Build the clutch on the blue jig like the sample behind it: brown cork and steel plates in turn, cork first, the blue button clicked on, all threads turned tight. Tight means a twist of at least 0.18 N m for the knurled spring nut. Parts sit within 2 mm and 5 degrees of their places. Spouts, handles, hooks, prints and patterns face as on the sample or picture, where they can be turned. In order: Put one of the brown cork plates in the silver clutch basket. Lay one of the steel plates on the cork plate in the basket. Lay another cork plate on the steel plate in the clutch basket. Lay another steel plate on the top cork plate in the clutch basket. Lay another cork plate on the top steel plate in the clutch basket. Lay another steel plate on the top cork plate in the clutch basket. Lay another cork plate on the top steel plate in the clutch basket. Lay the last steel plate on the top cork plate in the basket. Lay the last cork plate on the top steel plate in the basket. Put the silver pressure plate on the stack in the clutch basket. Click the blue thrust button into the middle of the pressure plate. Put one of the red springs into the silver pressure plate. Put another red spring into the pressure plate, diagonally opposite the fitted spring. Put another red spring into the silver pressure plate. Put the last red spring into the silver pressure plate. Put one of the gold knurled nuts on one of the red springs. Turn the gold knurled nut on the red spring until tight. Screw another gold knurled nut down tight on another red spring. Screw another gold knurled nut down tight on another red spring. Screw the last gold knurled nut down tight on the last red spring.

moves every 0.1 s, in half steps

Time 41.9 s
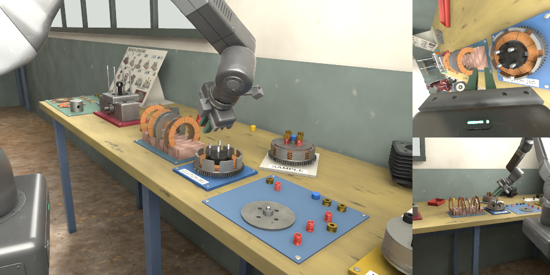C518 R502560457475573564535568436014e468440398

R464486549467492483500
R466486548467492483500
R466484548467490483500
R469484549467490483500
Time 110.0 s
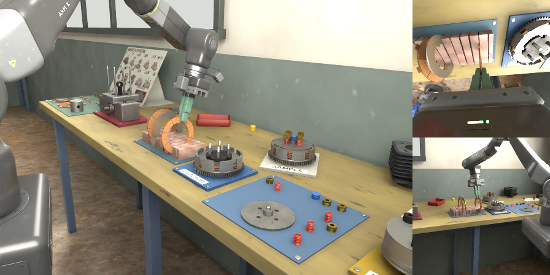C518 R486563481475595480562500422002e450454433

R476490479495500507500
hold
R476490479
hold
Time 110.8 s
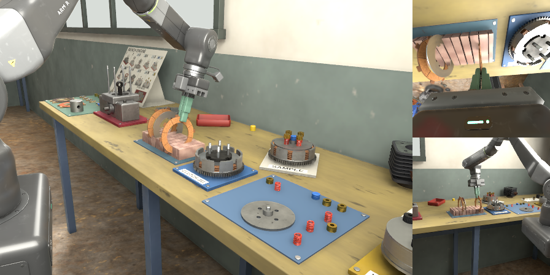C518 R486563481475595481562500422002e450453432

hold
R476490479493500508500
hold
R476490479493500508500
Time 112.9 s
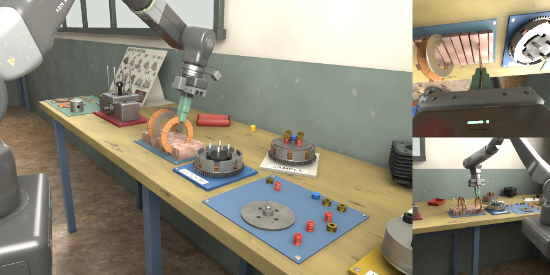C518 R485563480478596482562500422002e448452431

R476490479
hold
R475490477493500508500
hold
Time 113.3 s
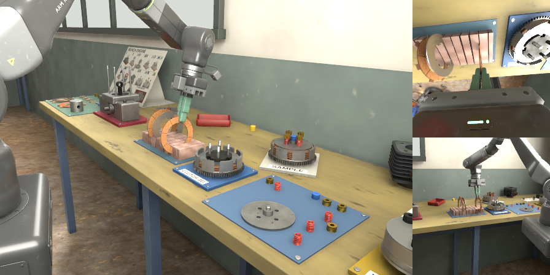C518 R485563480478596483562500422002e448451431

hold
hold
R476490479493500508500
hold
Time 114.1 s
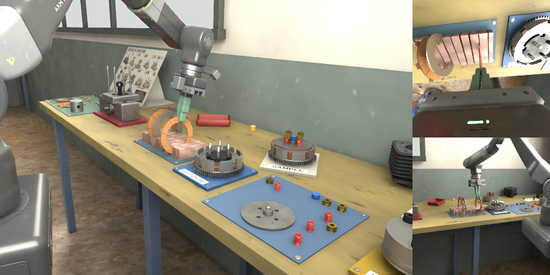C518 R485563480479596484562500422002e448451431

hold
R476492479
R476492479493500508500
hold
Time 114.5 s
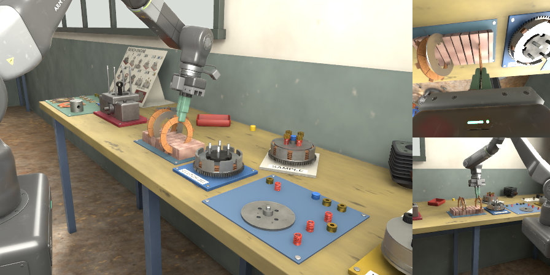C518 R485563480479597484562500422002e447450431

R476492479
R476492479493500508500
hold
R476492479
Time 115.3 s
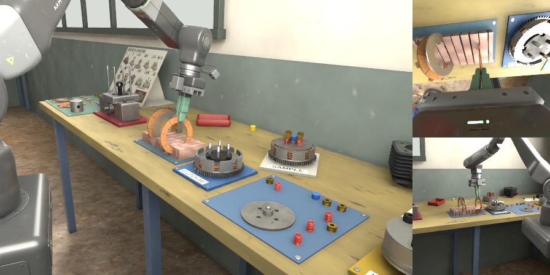C518 R485563480480597485562500422002e447450430

hold
R476492479
R476492479493500508500
hold
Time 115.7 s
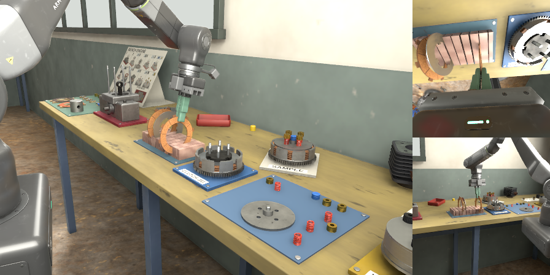C518 R484563479481597485562500422002e447449430

R476492479
R476492479493500508500
hold
R476492479
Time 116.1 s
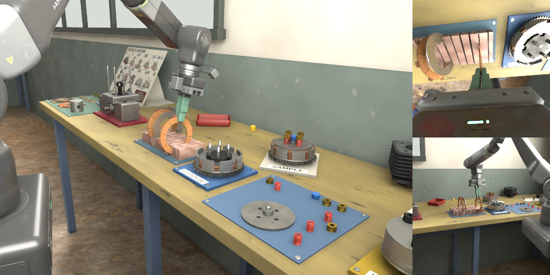C518 R484563479481597485562500422002e447449430

hold
R476492479
hold
hold
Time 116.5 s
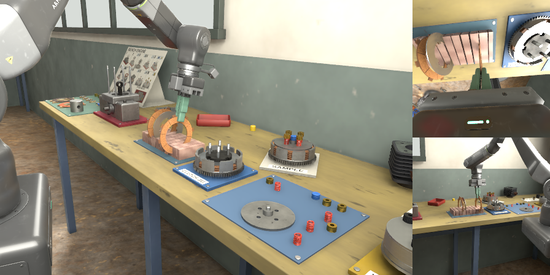C518 R484563479482597486562500422002e446449430

R476492479493500508500
hold
R475492477
hold
R475492477493500508500
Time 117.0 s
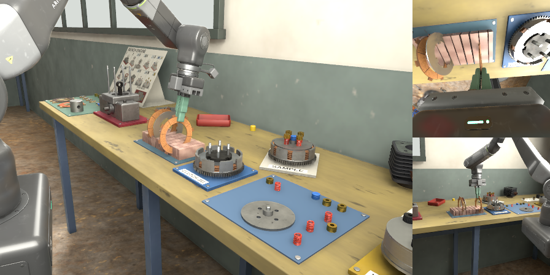C518 R484563479482597486562500422002e446448429

hold
hold
R476492479493500508500
hold
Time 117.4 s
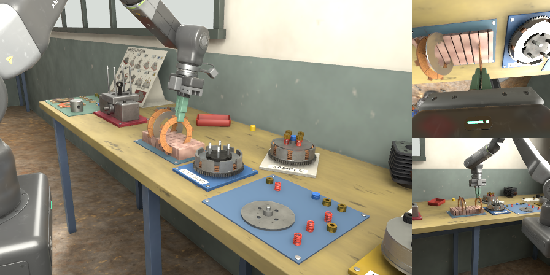C518 R484563479483598487562500422002e446448429

R476492479
R476492479493500508500
hold
R476492479
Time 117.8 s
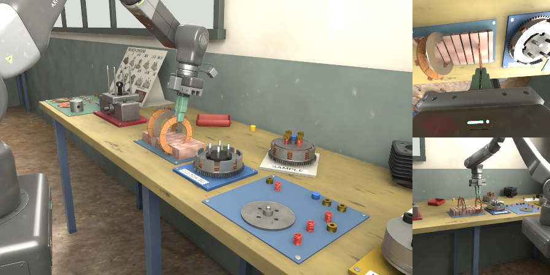C518 R484563479483598487562500422002e446448429

R476492479493500508500
hold
R476492479
R476492479493500508500
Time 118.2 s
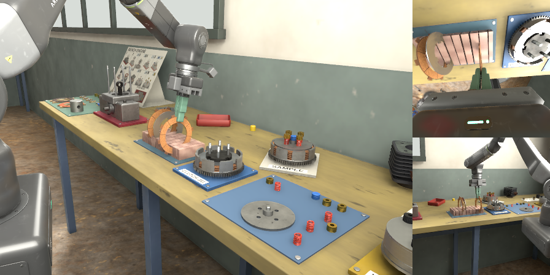C518 R484563479484598487562500422002e445447429

hold
R475492477
R475492477493500508500
hold
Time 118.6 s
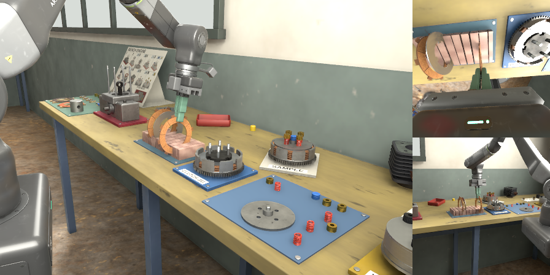C518 R484563479484598488562500422002e445447428

hold
hold
R473492478493500508500
hold
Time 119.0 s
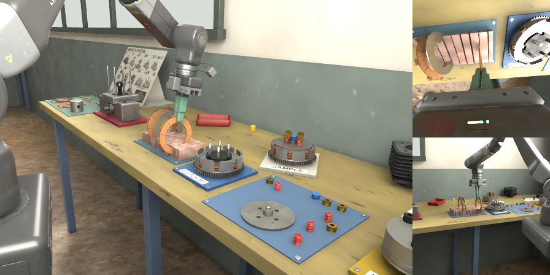C518 R484563479484598488562500422002e445447428

R475492477493500508500
hold
R475494477493500508500
hold
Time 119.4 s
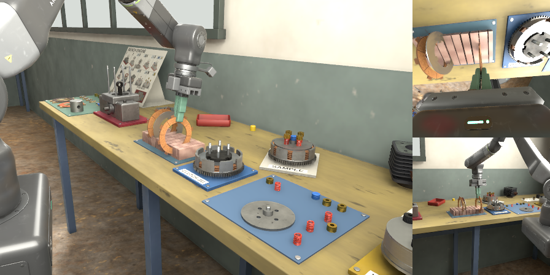C518 R483563479485598488562500422002e445446428

hold
R475494477493500508500
hold
hold
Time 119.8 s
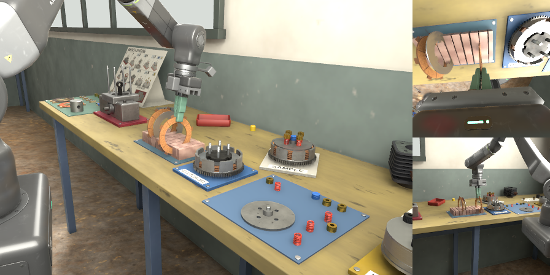C518 R483563479485598489562500422002e445446428

R473494478493500508500
hold
R475494477493500508500
hold
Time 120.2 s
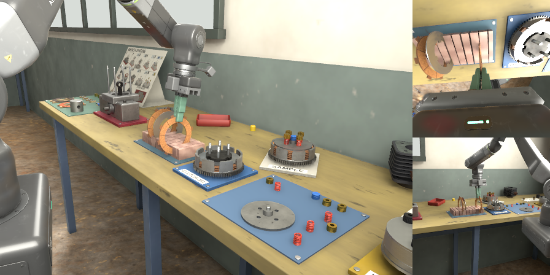C518 R483563478486598489562500422002e444446428

R475494477493500508500
hold
R473494478493500508500
hold
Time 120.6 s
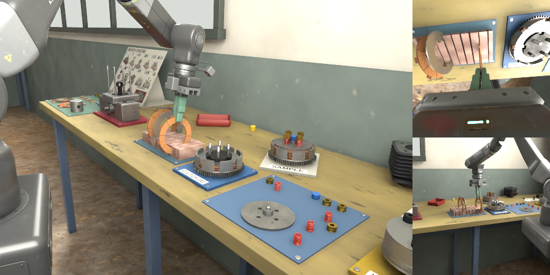C518 R483563478486598489562500422002e444446428

R473494478493500508500
hold
R475494477493500508500
hold
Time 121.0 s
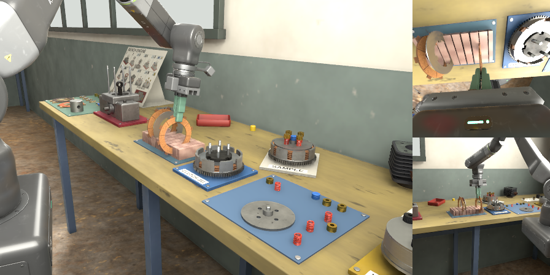C518 R483563478487599490562500422002e444445427

hold
R475494477493500508500
hold
hold
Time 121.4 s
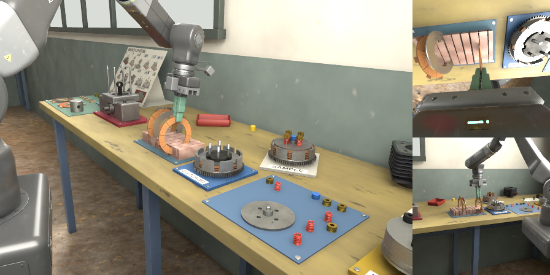C518 R483563478487599490562500422002e444445427

R475494477493500508500
hold
hold
R476494479493500508500
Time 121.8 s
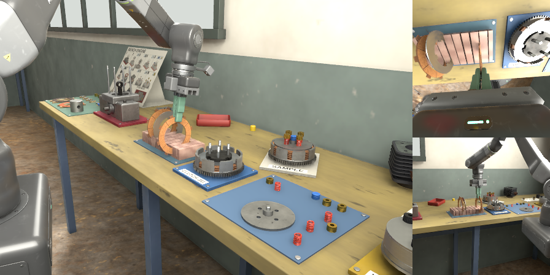C518 R483563478488599490562500422002e443445427

hold
R476494479493500508500
hold
R476494479493500508500
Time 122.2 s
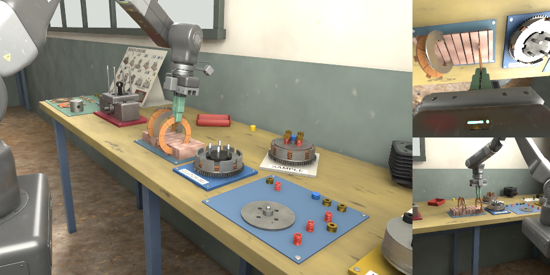C518 R483563478488599491562500422002e443445427

hold
R476494479493500508500
hold
R476494479493500508500
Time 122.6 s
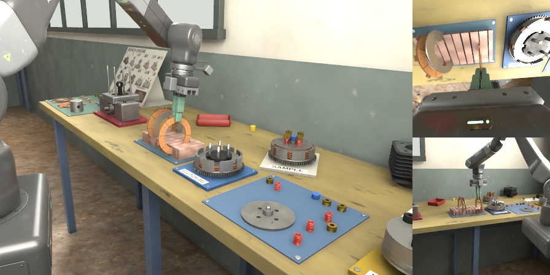C518 R482563478488599491562500422002e443444427

hold
R476494479493500508500
hold
R476494479493500508500
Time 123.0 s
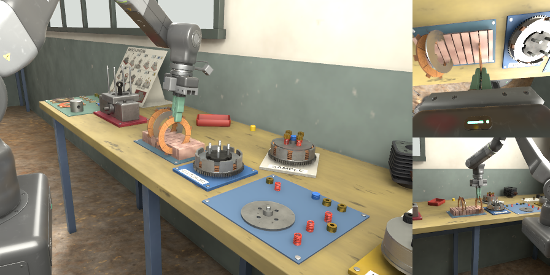C518 R482563478489599491562500422002e443444426

hold
R476494479493500508500
hold
hold
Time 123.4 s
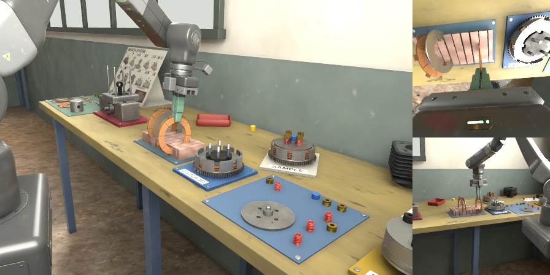C518 R482563478489599492562500422002e443444426

R476494479493500508500
R475494477495500507500
hold
hold
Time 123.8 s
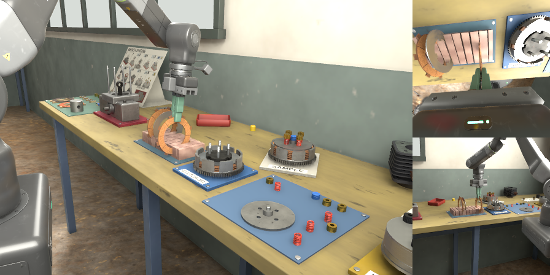C518 R482563478490599492562500422002e442444426

R473494478494500505500
hold
hold
hold
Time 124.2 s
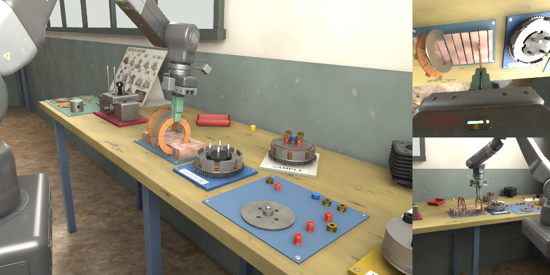C518 R482563477491599493562500422002e442443426

hold
R475494477495500507500
hold
hold
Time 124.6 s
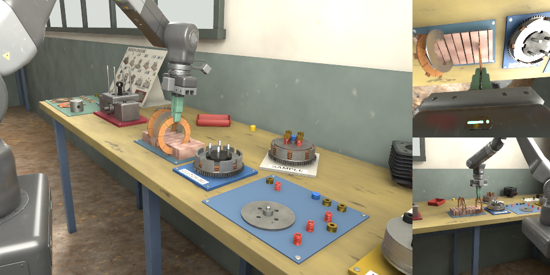C518 R482563477491599493562500422002e442443425

hold
hold
R475496477
R473496478495500507500
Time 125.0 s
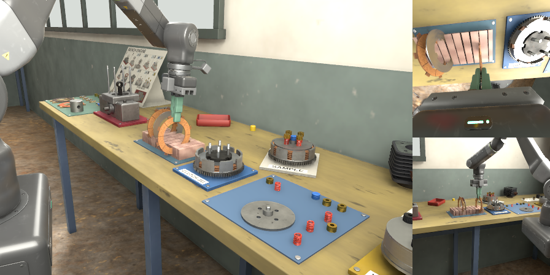C518 R482563477492599494562500422002e442443425

hold
hold
hold
R475496477492500506500
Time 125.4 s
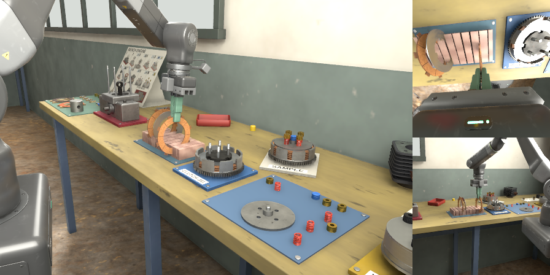C518 R482563477492600494562500422002e441442425

hold
R476496479493500508500
hold
R476496479
hold
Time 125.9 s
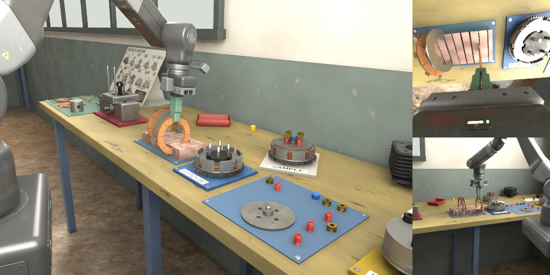C518 R481563477493600494562500422002e441442425

R476496479493500508500
R475496477
R475496477495500507500
hold
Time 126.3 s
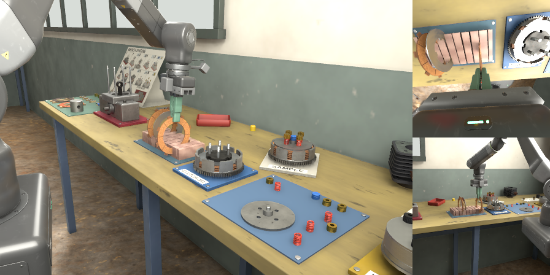C518 R481563477493600495562500422002e441442424

hold
hold
R475496477
hold
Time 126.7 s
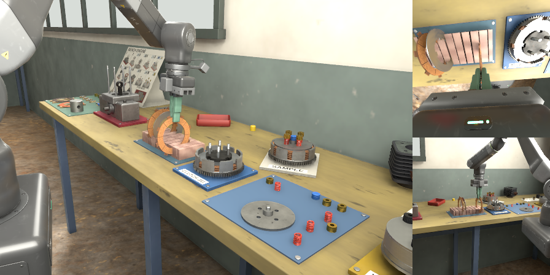C518 R481563477494600495562500422002e441442424

R475496477492500506500
hold
R475496477495500507500
hold
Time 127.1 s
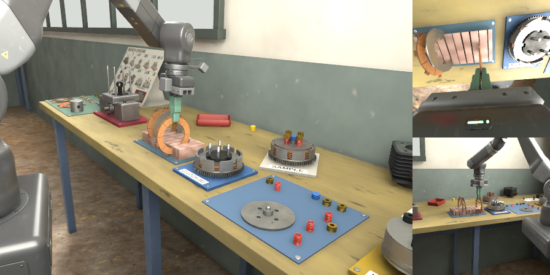C518 R481563477494600496562500422002e440441424

hold
hold
hold
R476496479493500508500
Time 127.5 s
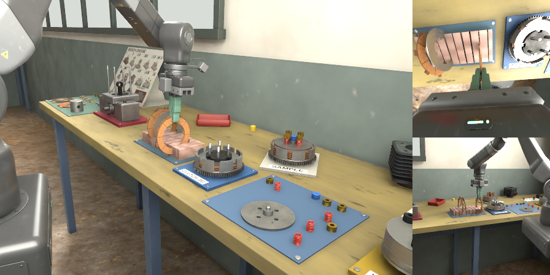C518 R481563477495600496562500422002e440441424

hold
R475496477493500508500
hold
R475496477493500508500
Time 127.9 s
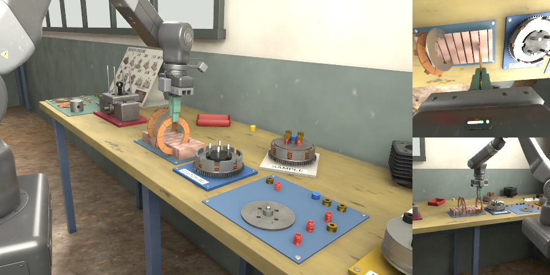C518 R481562477495600497562500422002e440441424

hold
R476496479493500508500
hold
hold
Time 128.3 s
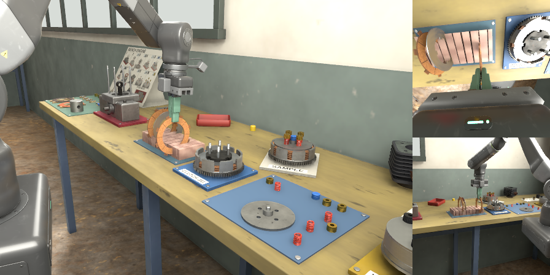C518 R481562476496600497562500422002e440440423

R475496477493500508500
R475496477494500505500
hold
R475496477
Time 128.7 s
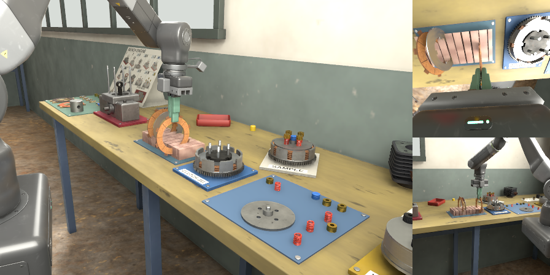C518 R480562476497600497562500422002e439440423

hold
R475496477495500507500
hold
R475496477
